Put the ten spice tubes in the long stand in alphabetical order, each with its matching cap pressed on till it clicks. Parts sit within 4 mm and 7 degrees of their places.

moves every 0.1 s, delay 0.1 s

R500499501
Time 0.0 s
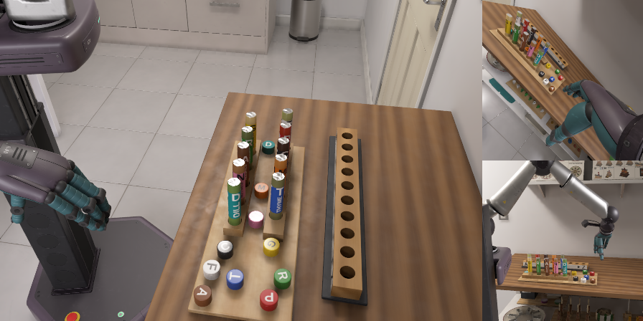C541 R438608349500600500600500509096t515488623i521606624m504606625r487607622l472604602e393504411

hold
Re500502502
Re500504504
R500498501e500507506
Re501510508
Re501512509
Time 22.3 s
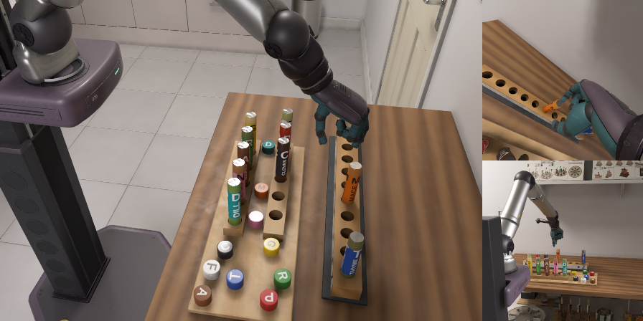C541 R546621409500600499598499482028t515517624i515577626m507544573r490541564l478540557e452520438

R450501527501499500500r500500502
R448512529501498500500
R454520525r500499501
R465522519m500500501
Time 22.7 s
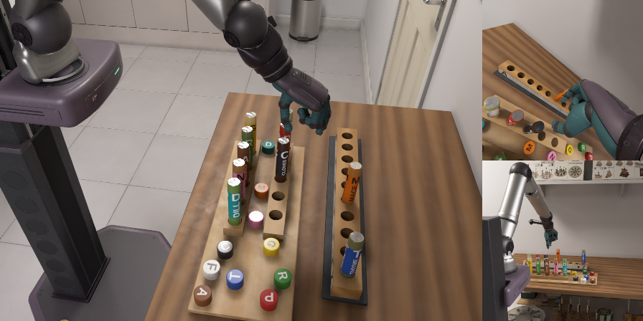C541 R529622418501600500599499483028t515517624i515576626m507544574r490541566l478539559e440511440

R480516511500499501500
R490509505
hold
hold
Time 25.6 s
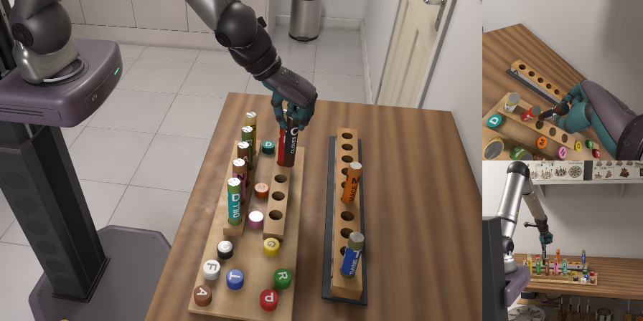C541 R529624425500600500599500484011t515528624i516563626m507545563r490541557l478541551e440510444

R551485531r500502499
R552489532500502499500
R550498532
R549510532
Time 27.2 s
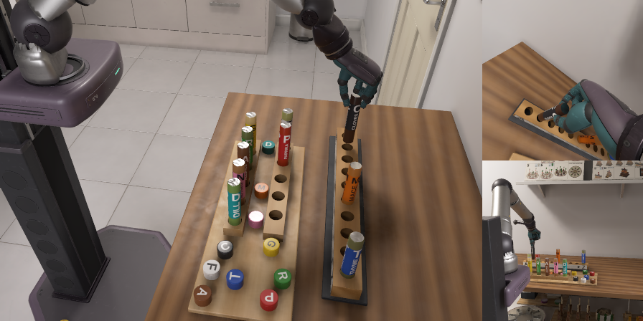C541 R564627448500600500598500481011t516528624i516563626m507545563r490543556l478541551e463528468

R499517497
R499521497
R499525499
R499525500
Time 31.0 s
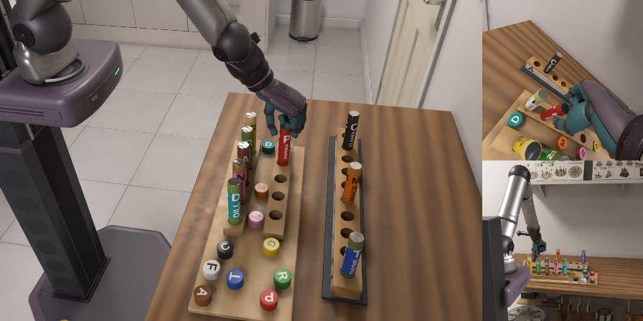C541 R525638435500600500599500484016t515524625i515567626m506543574r490540566l478539560e445514442

Rt500505500i501493500
Rt500502500
Rt500504499i500494498
Rt501509497i501490496m500500497r500500497l500500497
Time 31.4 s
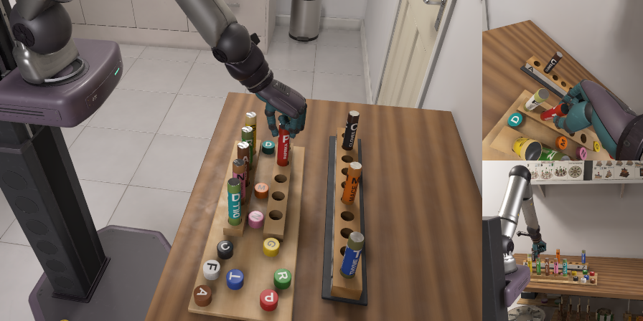C541 R525638435500600500599500484012t515526625i516562627m506543574r490540566l478539560e446514441

Rt501512497i501490496l501500497
Rt501513497i502489497m500500497r500500497
Rm500500497r500500497l501501497
R499495500m500500497
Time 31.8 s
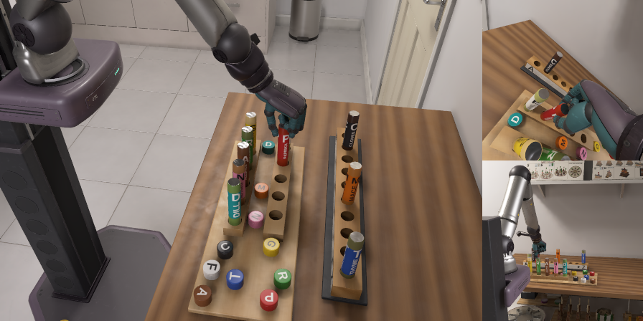C541 R525638435500600500599500484011t515527624i516561626m506544571r490540563l479539557e446514441

R499489500m500500497r500500497
R499479500t501511497m500500497r500500497l500500498
R498469499
R501466495m500500497r500501497l500500498
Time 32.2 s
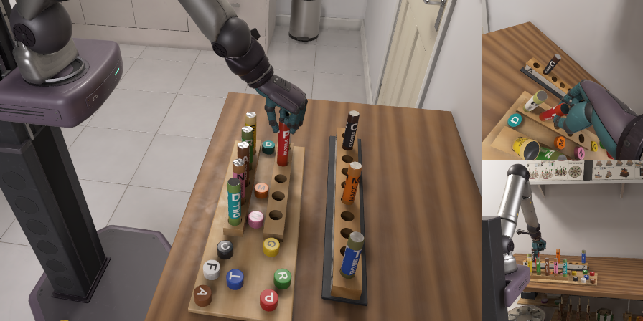C541 R525634435500600500599500484011t515527624i516562626m506544567r490540559l479540554e444513443

R505470487
R512477475m500500497l500501498
R518481461e505504493
R523483451500501500500m500501498r499501499l500501499e511508487
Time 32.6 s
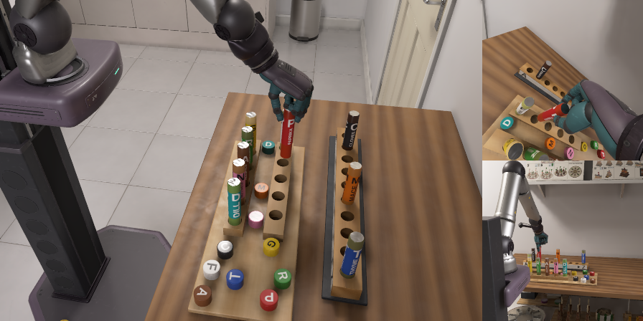C541 R527624430500600500599500484011t515527624i516562626m506544564r490541557l479541552e439510447

R526484447e514511483
R527488445500501500500e517515478
R527493444500501500500e519519474
R526500443
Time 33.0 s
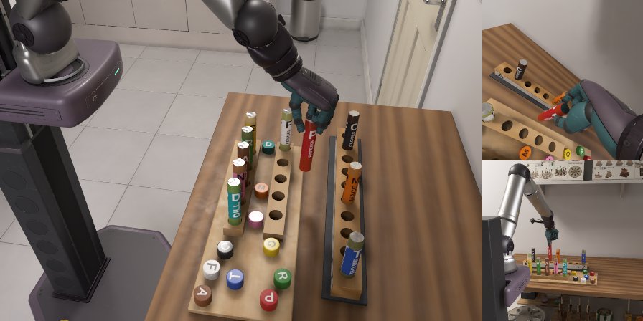C541 R536620413500600500599500483011t515527624i516562626m506545563r490542556l478541551e443513442

R526506443500502500500
R525511444
R525514445
R522514451
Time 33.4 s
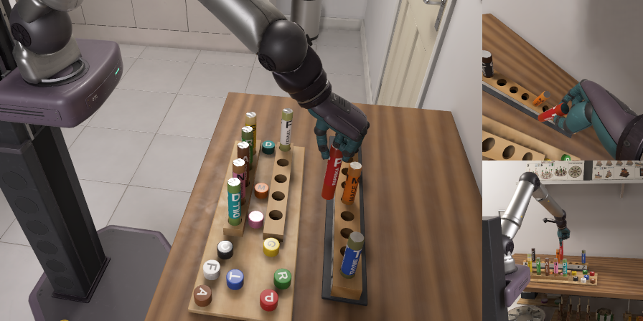C541 R546622394499600501598501482011t515527624i516562626m506545563r490542556l478541551e451521432

R517513461
R511510475
hold
hold
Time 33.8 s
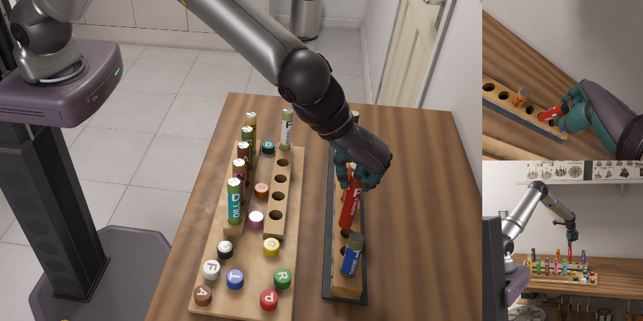C541 R552627381499600501598501481011t515527624i516562626m506545563r490542556l478541551e457531424

hold
R499499500
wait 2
R501499499
R502500499
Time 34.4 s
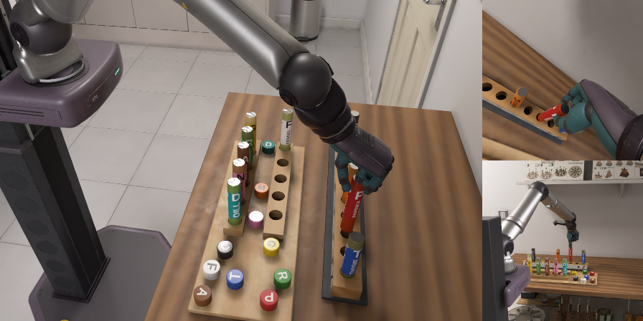C541 R552627381500600500598500481011t515527624i516562626m506545563r490542556l478541551e458532423

R502505499
R501511499
R500517500
R499521500
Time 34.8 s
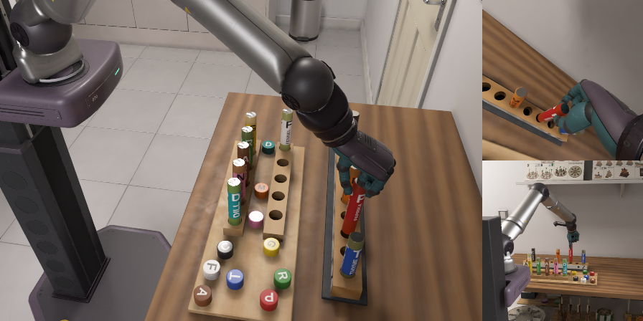C541 R553629380500600500598500481011t515527624i516562626m506545563r490542556l478541551e459534422

R499524500
R498525500
R498519501
R499510501
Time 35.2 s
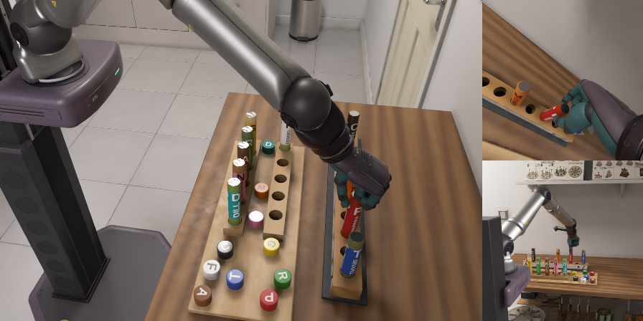C541 R553637380500600500598500481011t515527624i516562626m506545563r490542556l478541551e460538420

hold
hold
R499499500t501508498i501491497r500501500
R499497500t500503499i500497499
R499496500t500499500i500501500r500499500
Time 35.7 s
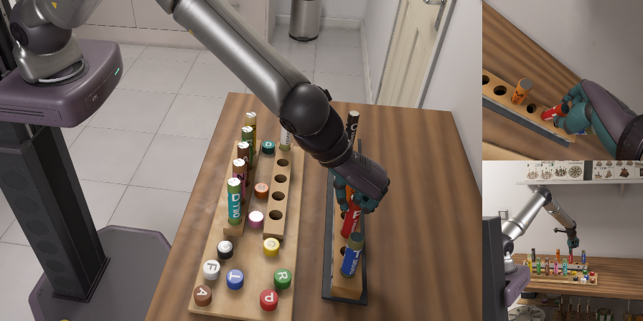C541 R553639380500600500598500481011t515527624i516561626m506545563r490542556l478541551e461539419

R499492500t500497500i500504500r500499500
R499481501t500495500i500505500
R498469502t500487500i500516499m500499505r500500503l500500503
R495464511t500491500i499513499m500499504r500499504l500499503
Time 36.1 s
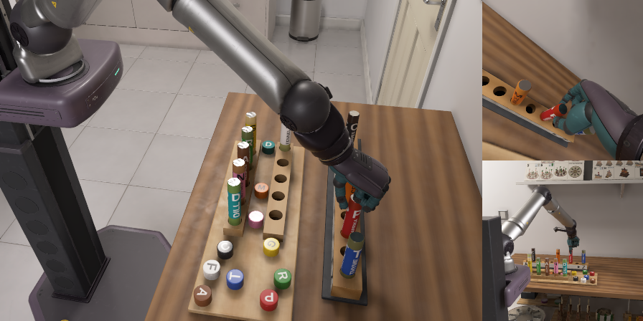C541 R553637380500600500598500481016t515523624i516565626m506545563r490542556l478541551e460538420

R491466522t500496500i499508499m500500506r500499508l501498506
R485472538t500501500i500501500m500500506l500499503
R481476549m500500506l500500503
R478480557m500500504r500500502l500500502
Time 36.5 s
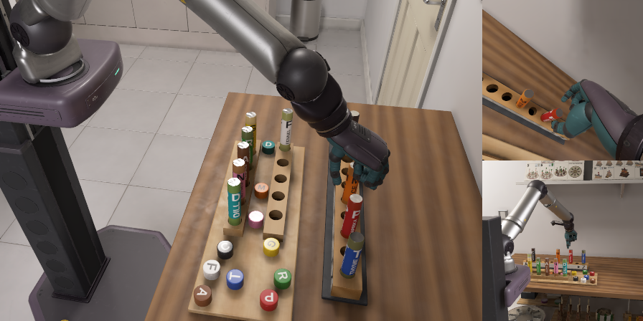C541 R551626386500600500598500481030t515516624i515577625m506544570r490540564l478540556e456529425

R477483559500499500500m500500502
R478488557m500500501r500500501
R479494553500499500500l501500501
R479500553
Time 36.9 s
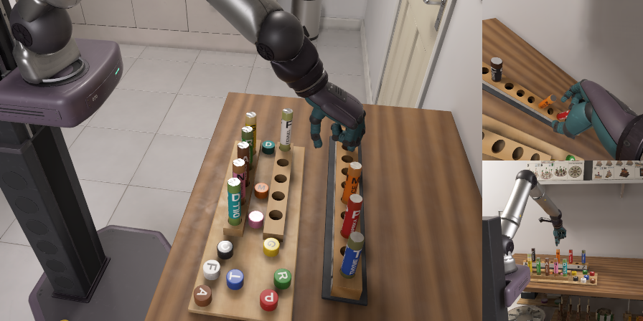C541 R543620405500600500598500482029t515516624i515577625m506544574r490540565l478540558e449518437

R478505555500499500500
R477508559
R476510561
R477511561500499500500
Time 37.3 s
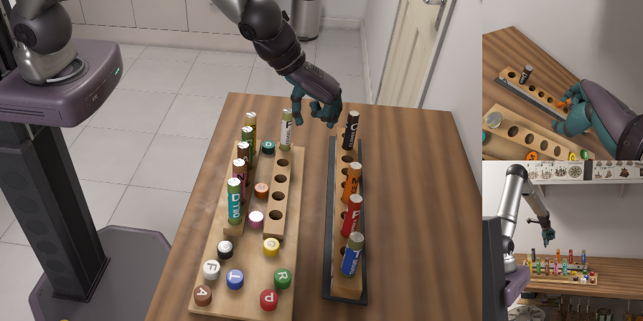C541 R537621423501600500598499483029t515516624i515577625m506544574r490540566l479540559e444512446

R477512558
R481513549500499500500
R485513537
R491509521
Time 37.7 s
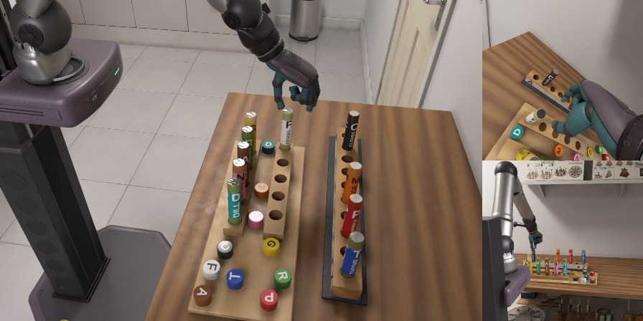C541 R529625443501600500599499484029t515516624i515577625m506544574r490540566l479540559e441510458

R495505509
hold
hold
hold
